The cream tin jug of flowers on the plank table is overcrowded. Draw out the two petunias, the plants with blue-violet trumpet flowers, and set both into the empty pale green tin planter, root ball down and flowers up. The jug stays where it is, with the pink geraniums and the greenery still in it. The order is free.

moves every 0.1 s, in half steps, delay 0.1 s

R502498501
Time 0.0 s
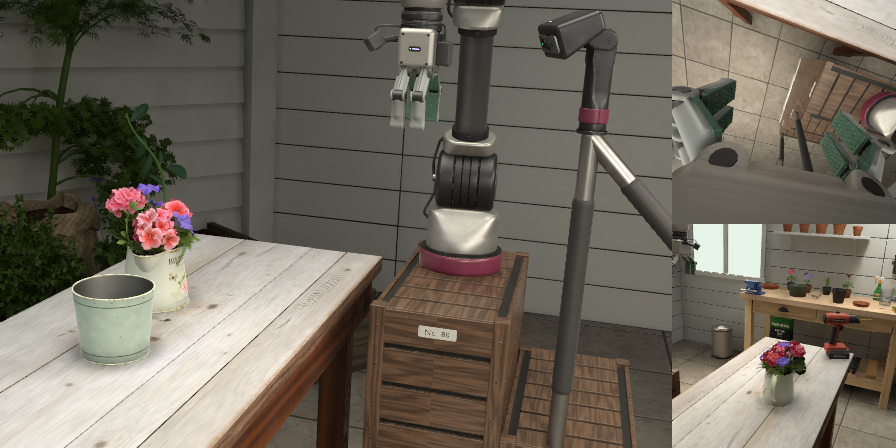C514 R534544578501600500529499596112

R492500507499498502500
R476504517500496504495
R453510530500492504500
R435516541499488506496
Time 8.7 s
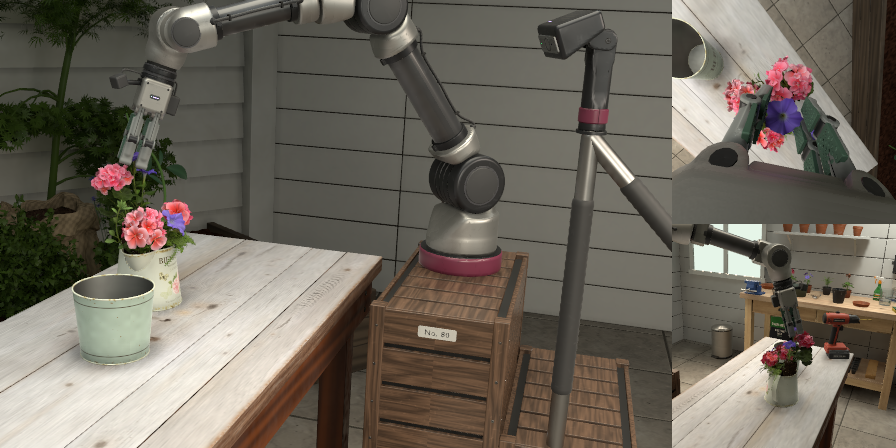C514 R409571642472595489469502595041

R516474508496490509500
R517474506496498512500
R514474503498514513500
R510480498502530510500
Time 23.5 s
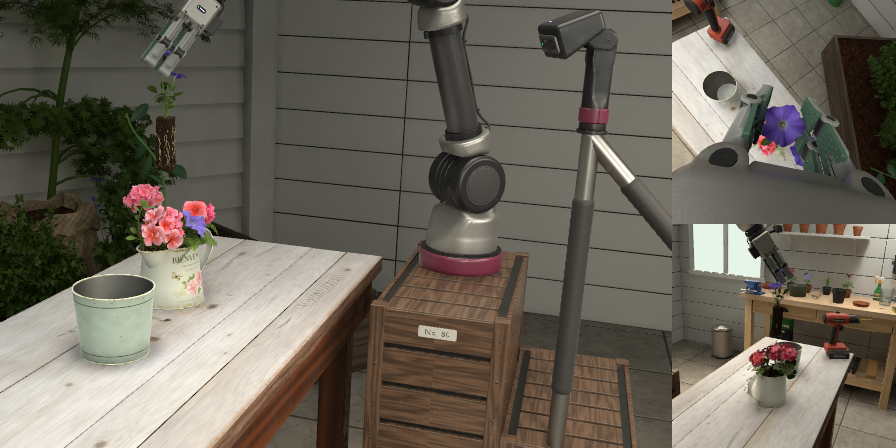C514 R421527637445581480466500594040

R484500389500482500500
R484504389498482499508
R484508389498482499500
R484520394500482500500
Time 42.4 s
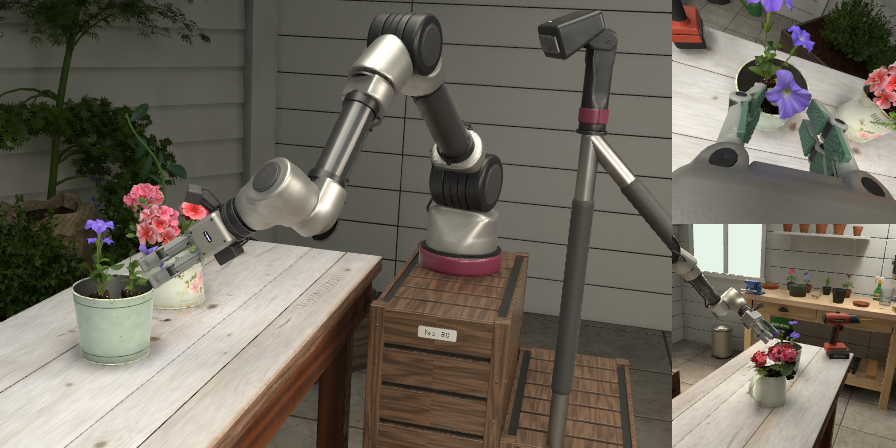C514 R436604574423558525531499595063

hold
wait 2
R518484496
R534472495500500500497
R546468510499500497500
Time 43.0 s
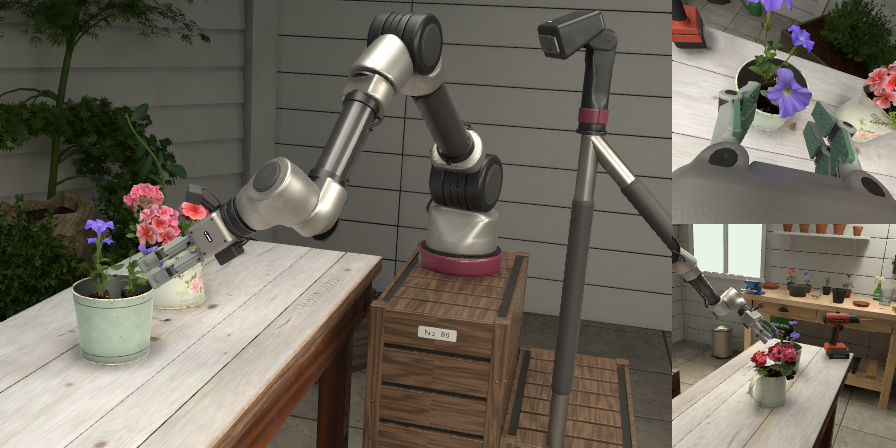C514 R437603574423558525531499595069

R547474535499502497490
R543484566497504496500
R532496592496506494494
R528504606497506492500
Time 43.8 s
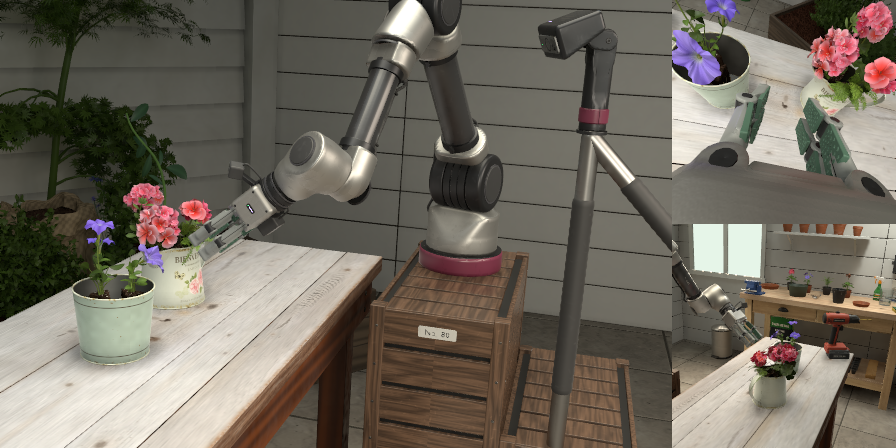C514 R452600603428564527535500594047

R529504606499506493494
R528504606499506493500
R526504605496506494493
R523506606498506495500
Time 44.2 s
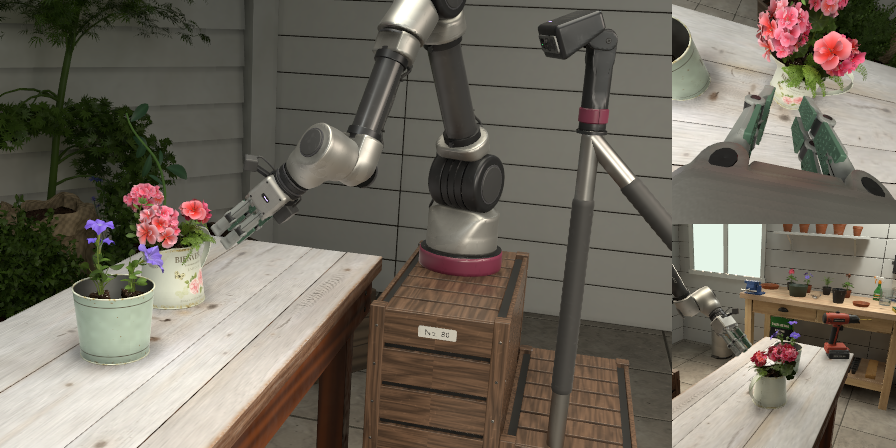C514 R458602626432568528538500592035

R517512605500506496497
R501522597500504500500
R484532590503504504500
R469542579505506507497
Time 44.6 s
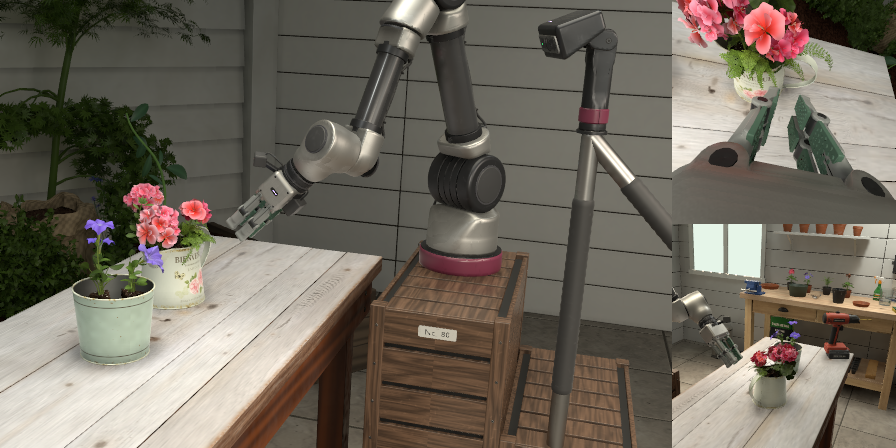C514 R461605648435570529541501591024

R463542564504504509500
R471532548503502508500
R482520531502502505500
R491508513
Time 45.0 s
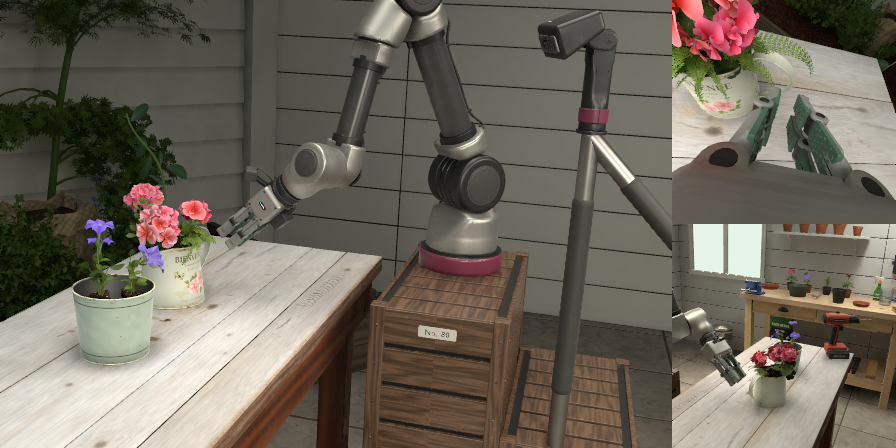C514 R454614663432566533544500590021

R498500504
hold
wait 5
R501496498
hold
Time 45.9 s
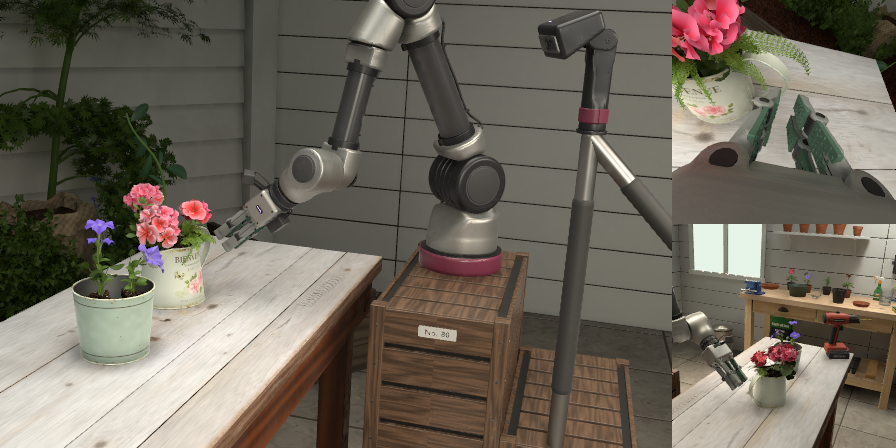C514 R453615664432565534545500590021

hold
hold
R492506507
R481514511
R478520513502500501500
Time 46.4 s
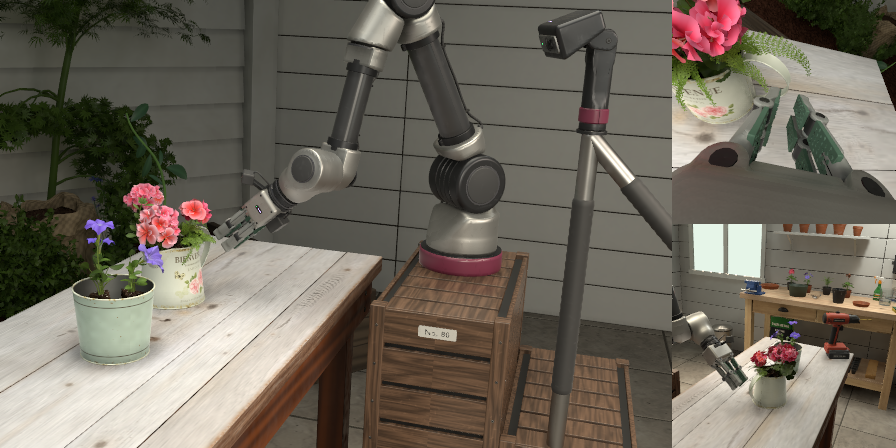C514 R452616665432565534545500590021

R477518515
R478516513
R480512512
R490506506
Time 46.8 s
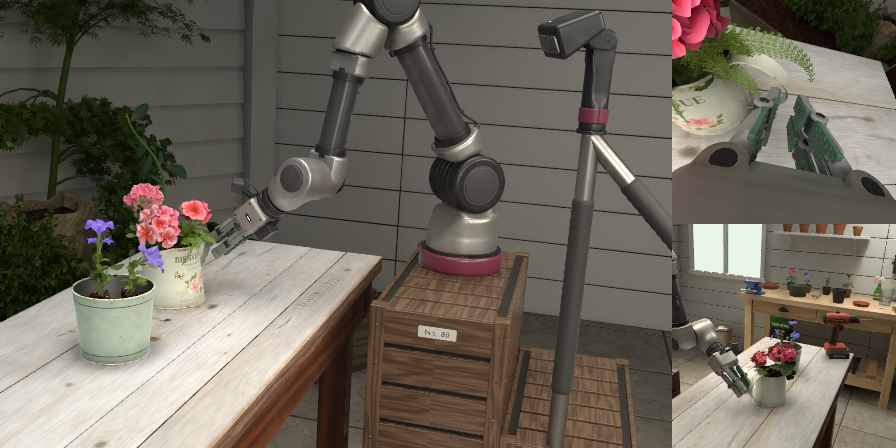C514 R446621668432564534545500589021

hold
hold
R502498501500500500479
hold
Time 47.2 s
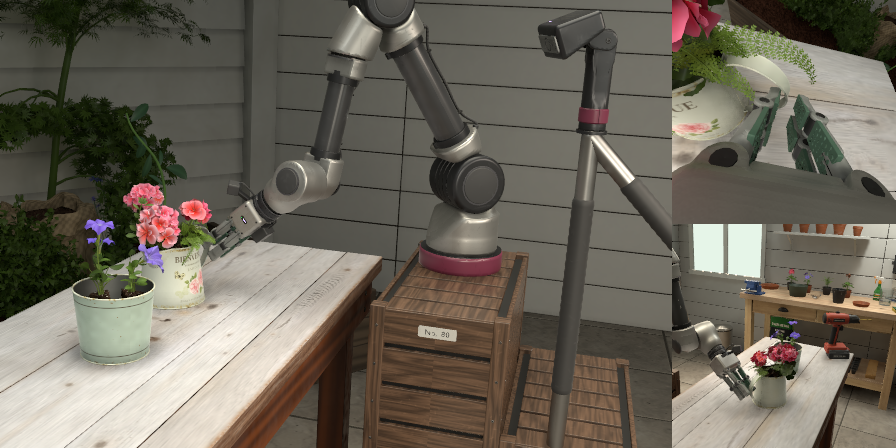C514 R445622669431564534545500590021

hold
hold
hold
hold
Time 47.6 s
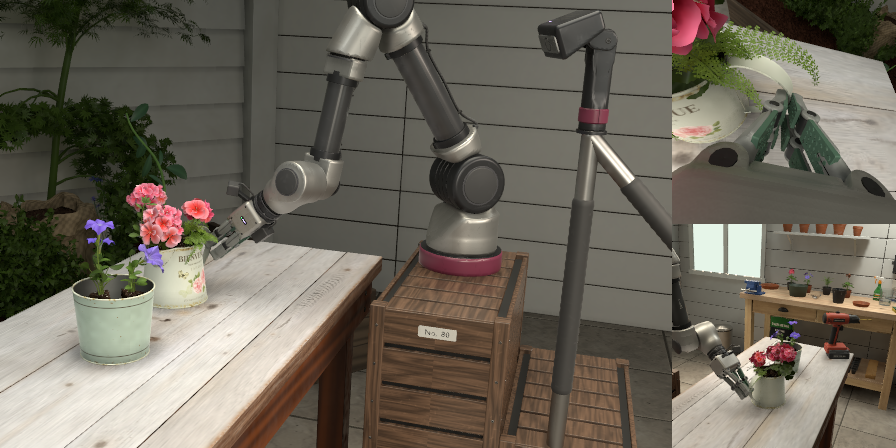C514 R445622669432564535545499589005

R503494499497500501500
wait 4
R503494499
hold
hold
R489494499496492503500
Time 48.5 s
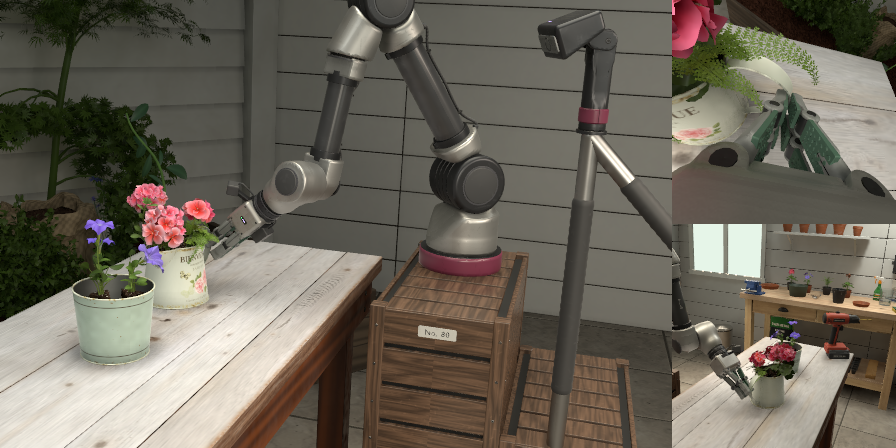C514 R445622669432564535545499589005

R475494496496486503500
R470494498497482501500
R470494498497482501500
R470494498497482501500
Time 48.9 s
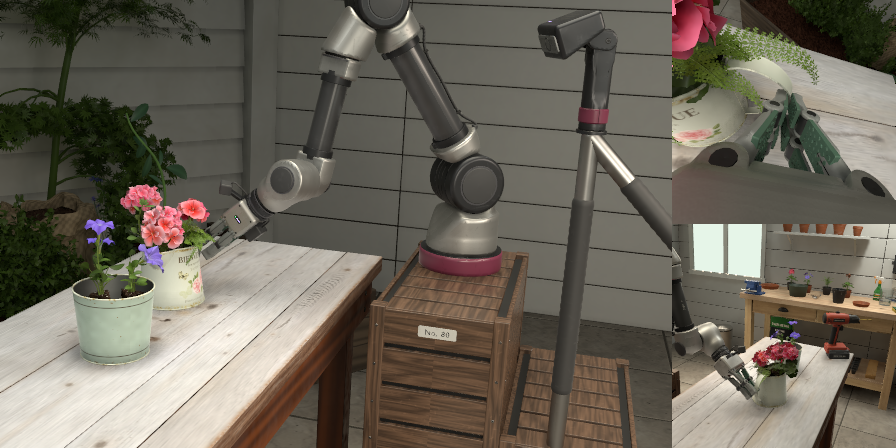C514 R439622668429564528535499594005

R469494495497484501500
R468494497497484501500
R470494496496484503500
R471496495496484503500
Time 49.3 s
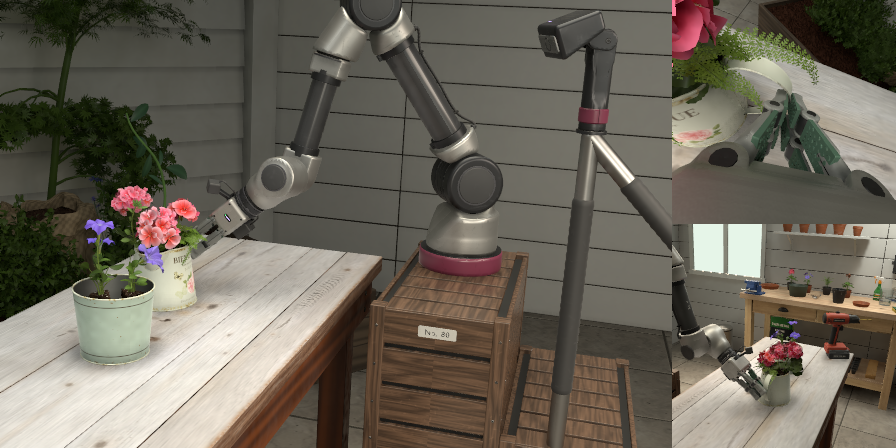C514 R432622668426564518523499597005

R475494496497486501500
R486494497497492501500
hold
hold
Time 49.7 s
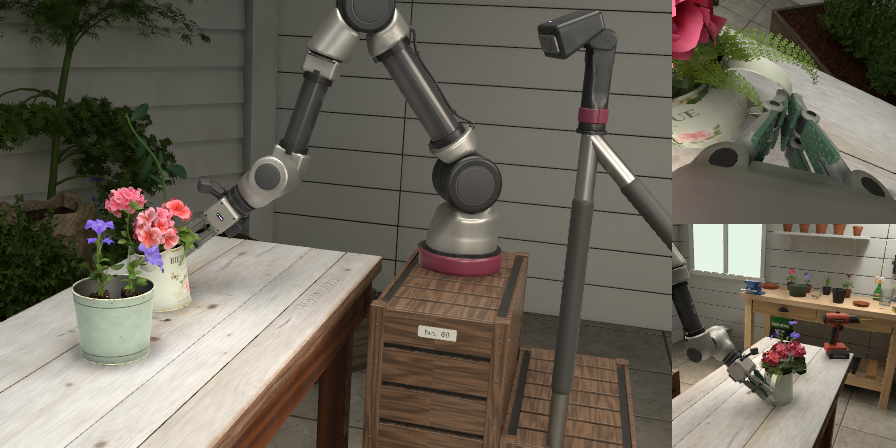C514 R427622667424564512515499599005

hold
R502494501496500500514
hold
R503494499497500501500
hold
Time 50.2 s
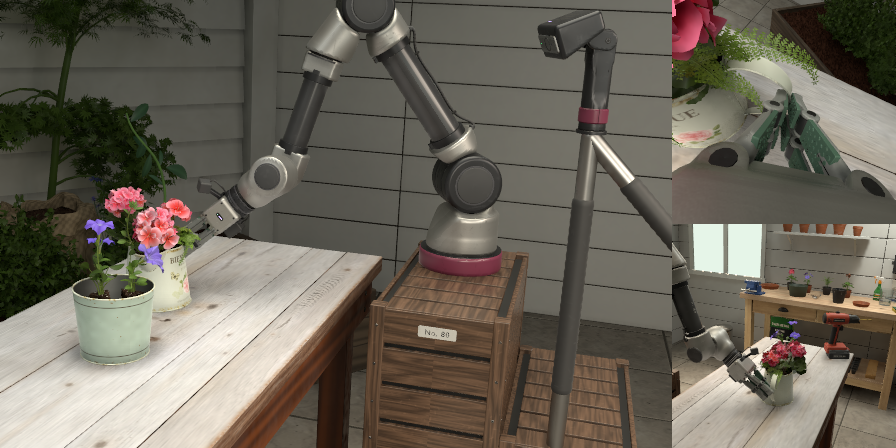C514 R427622667424564512515499599005

hold
hold
R509494500
R521484497
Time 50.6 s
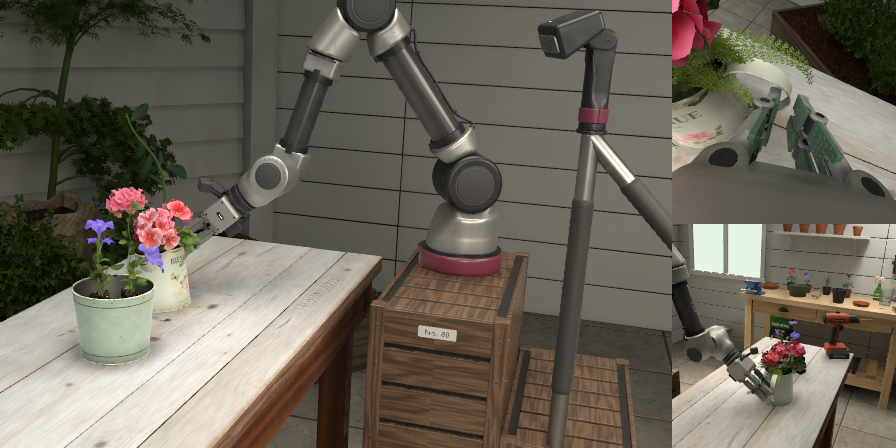C514 R427621667424564512515500599020

R532476494
R537470494
R541464498499502497520
R542456505498504495500
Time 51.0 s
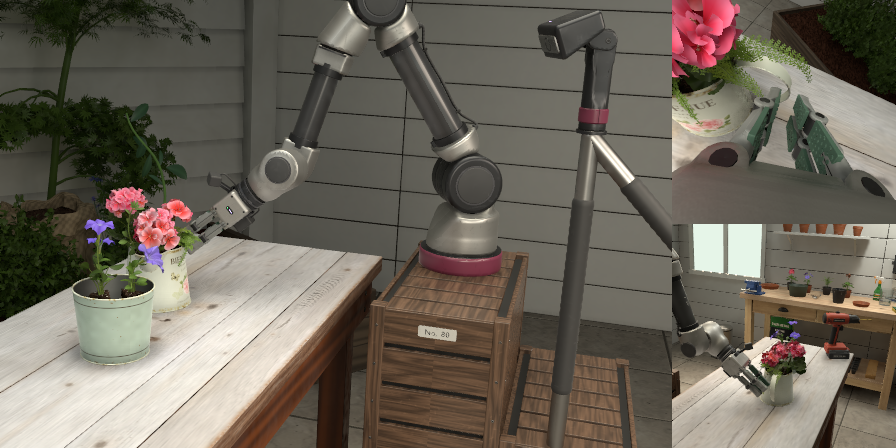C514 R433617666424564511515500599020

R542444514499506493540
R546434521498508490540
R545432522497510487540
R543434522497510487540
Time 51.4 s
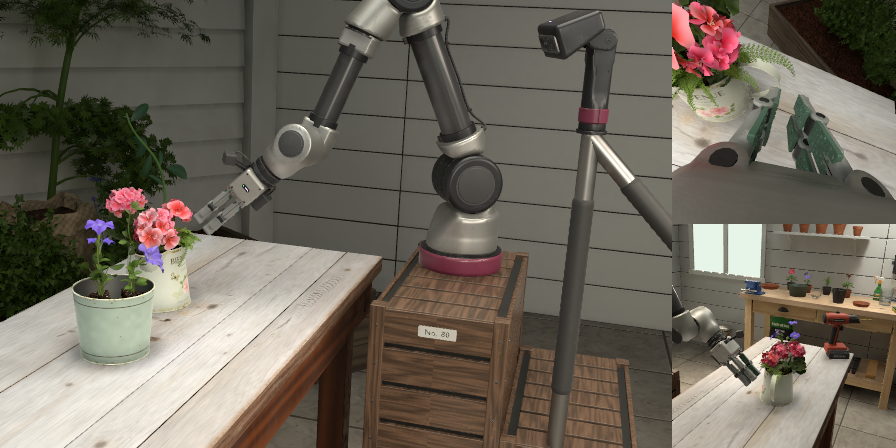C514 R442606669428568513519501598028

R536446518498508490540
R527462513499506493540
R516478508500504496533
hold
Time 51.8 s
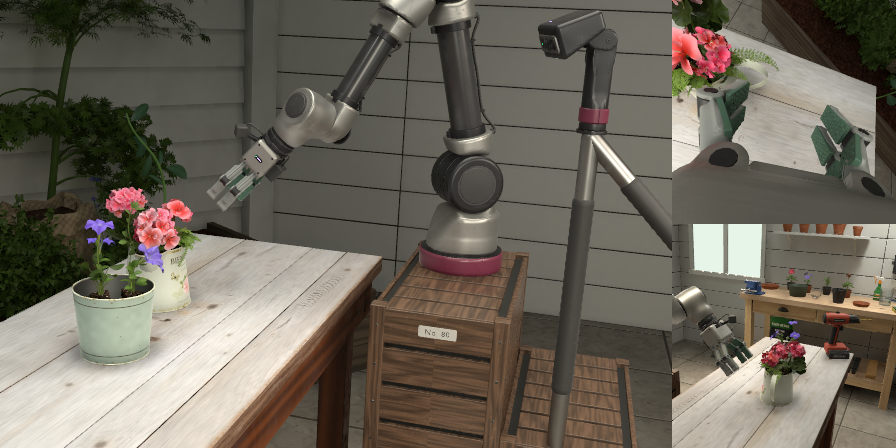C514 R450595673435574516524501597103

hold
hold
hold
hold
hold
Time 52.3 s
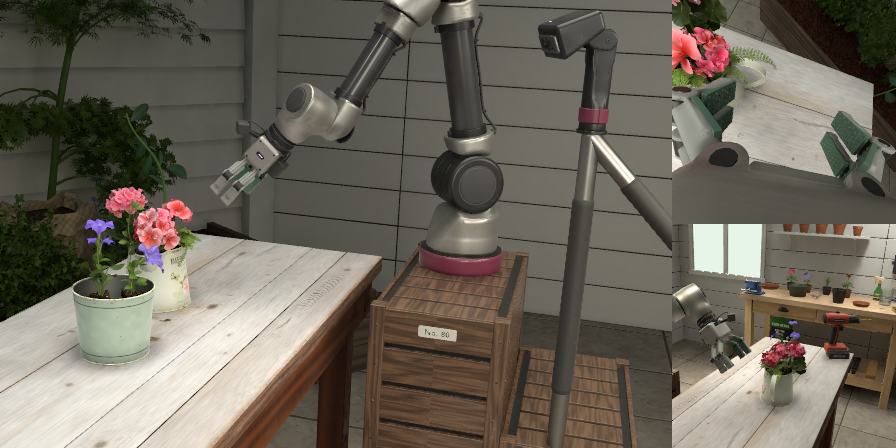C514 R450594673435574516525501597112

R500498500
hold
hold
R503498499
hold
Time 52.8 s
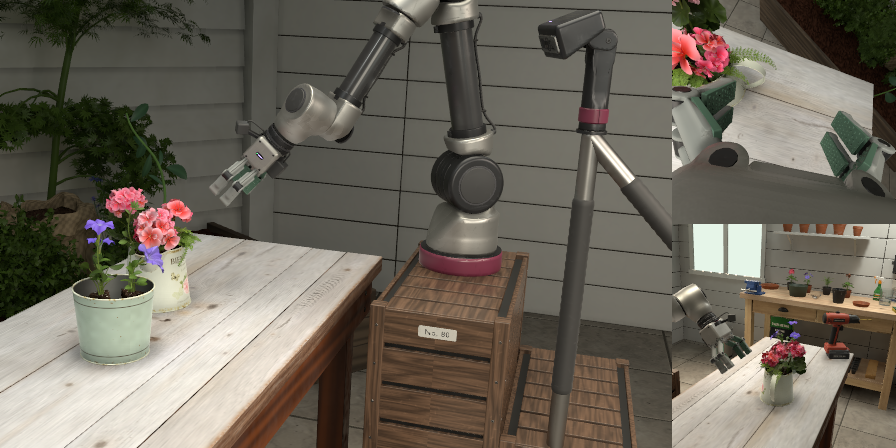C514 R450594673435574516525501597112

hold
hold
hold
hold
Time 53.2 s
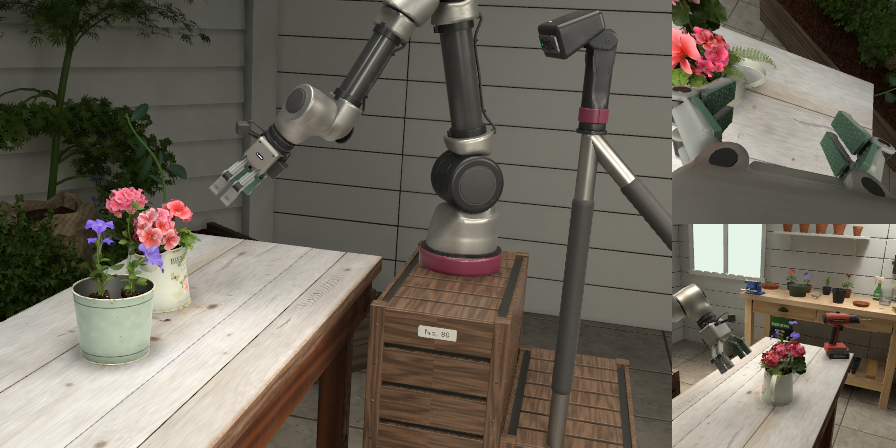C514 R450594673435574516525501597112

hold
hold
hold
hold
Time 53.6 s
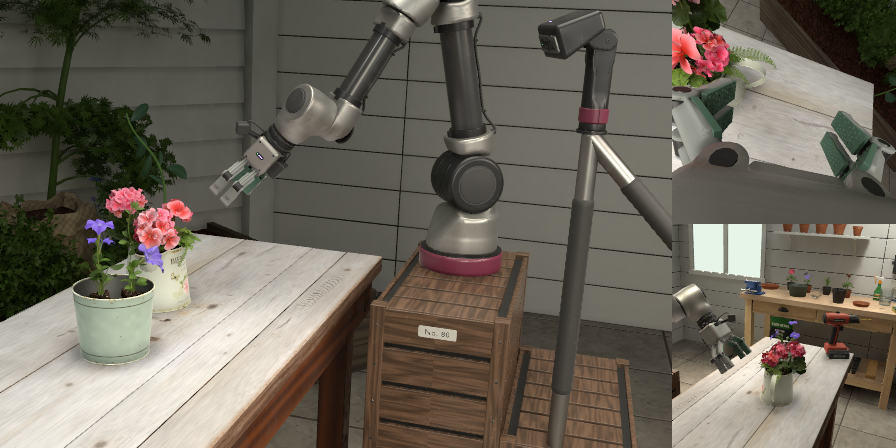C514 R450594673435574516525501597112

done
